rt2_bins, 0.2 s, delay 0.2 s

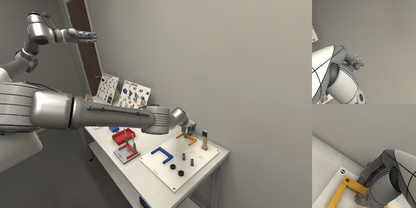R 816 -320 32, 1 5 -100, 96 -27 0, 19, tips 15 32 134, 26 66 136, 7 68 135, -11 44 71. L 581 133 694, 66 -75 -11, -74 -67 12, 104, tips 9 10 133, 25 -112 135, 7 -113 135, -11 -113 131. Base. Camera 8 -705 684, 72 55 -42, 57 -81 -9

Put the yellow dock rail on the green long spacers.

0 128 128 128 128 128 128 254 127 126 128 128 131 127 128 125 127 128 128 128 128 128 128 128 128 128 0 128 128 128 128 128 128 128 128 128 128 128 128 128 128 128
